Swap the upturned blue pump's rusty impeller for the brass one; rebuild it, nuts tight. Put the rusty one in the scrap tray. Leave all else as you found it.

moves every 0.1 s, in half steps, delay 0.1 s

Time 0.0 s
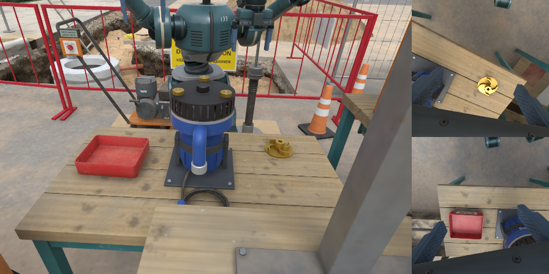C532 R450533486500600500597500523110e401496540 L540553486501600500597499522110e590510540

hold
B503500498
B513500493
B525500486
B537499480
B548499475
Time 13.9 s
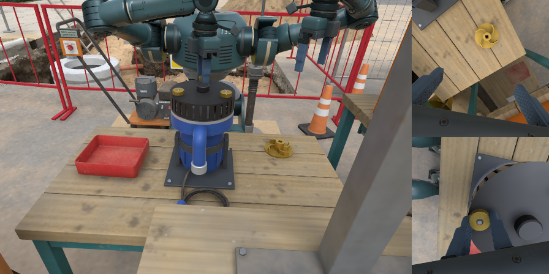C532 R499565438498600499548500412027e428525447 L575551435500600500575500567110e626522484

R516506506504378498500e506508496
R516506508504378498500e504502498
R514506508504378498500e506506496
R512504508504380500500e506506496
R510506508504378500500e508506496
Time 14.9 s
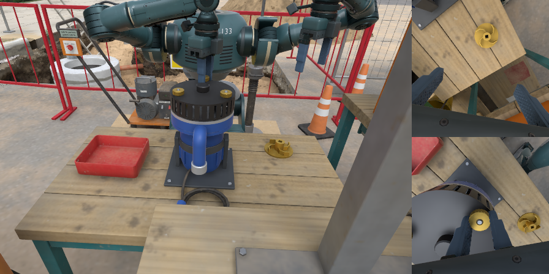C532 R501565438500600499545501589027e429529445 L575552435500600500575500567110e626522484

hold
hold
R502506502502546500511
R500506502502596500500
R500504500500616500500
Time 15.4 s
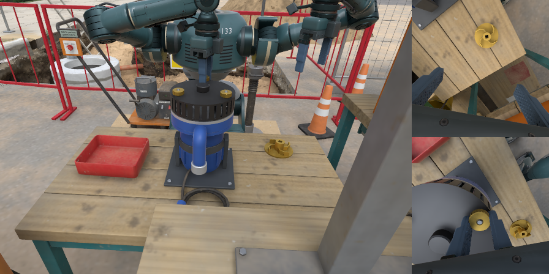C532 R501565438500600499555501584033e428528446 L575552435500600500575500567110e626522484

R502504498500618500500e494472512
R502504496500620500500
R500504496498622500500
R498504494498620500500
R498504496498620500500e498470514
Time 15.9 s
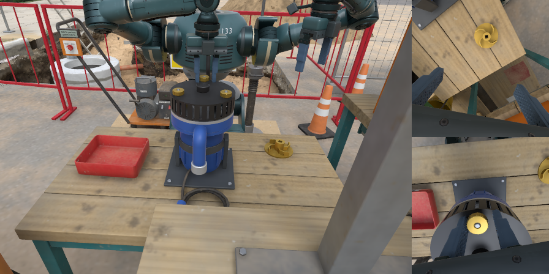C532 R501565438500600500599500490038e427522449 L575552435500600500575500567110e626522484

R500504496500620500500
R502504502500618500500e502466516
R500504500500620500500
R500504498500620500500
R500504498500618500500e503466520
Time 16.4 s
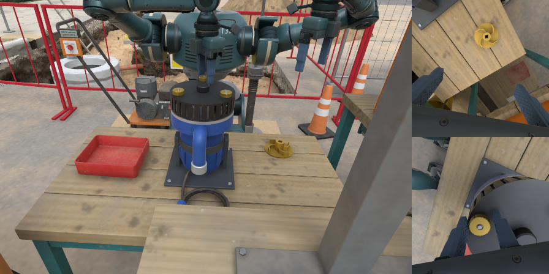C532 R501565438500600500546500411038e427514452 L575552435500600500575500567110e626521484

R498504498500620500500
R498502498500620500500
R496502500500618500500e507466524
R498502500498618500500
R500502500500618500500
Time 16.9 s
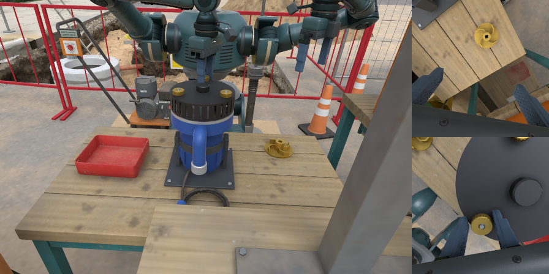C532 R501565438500600500441500419038e429506458 L575552435500600500575500567110e626522484

R502502498500620500500e517462529
R502502496500618500500
R502502500498618500500
R500502498498620500500
R500502502500620500500e529462539
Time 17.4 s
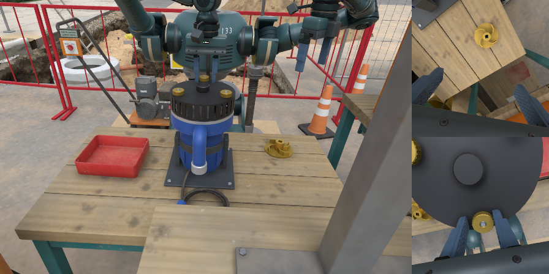C532 R501565438500600499404500526038e434494467 L575552435500600500575500567110e626521484

R502502504500618500500
R504502504500618500500
R502502502500602498462e517484521
R502502502500520498500
R504502500500430500500
